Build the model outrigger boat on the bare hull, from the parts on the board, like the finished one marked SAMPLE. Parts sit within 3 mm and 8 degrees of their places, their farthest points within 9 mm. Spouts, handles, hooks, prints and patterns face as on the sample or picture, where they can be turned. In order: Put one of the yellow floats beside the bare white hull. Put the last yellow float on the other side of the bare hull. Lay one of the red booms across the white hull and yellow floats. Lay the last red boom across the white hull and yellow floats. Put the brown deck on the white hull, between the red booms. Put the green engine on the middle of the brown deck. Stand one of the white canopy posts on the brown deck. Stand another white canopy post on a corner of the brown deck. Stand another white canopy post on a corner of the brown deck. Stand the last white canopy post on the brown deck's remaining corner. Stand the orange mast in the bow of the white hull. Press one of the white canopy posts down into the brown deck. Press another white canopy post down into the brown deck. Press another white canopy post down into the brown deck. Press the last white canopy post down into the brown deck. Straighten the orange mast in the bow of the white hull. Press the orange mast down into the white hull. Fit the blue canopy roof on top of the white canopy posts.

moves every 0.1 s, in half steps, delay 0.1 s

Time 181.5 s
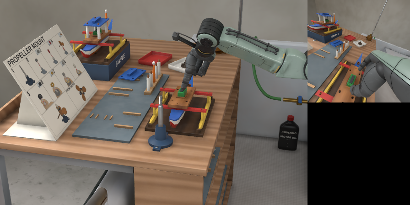C525 R525668655469595507527501596037t520517649i520595650m508553590r486548579e621637605

hold
R498486513500500502500t500502500i500498500
R497474529501498504500t500505500i500495500
R493488558501496508500t500508500i500491500
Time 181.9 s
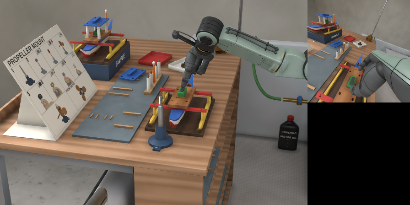C525 R525666657468594507526501596036t520518649i520594650m508553590r486548579e620637606

R487508586502494510500t500509500i500494500
R486518602504494511500t499504500i500494500
R485522606505494513500t500503500
R485524606505494515500i500496499
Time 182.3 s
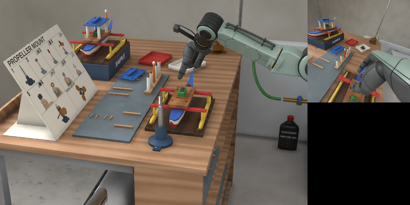C525 R522668676461592507522502598024t520526649i520586650m508553590r486548579e619637608

R485524606505494515500t500507498i501491498m500500498r500501498
R487524608505494513500t500502500i500499500m499500500r500500501
R487526608505494513500t500503500i500498500m500500499r501500500
R486526608505494515500t499498501i499504501m500500501r500500501
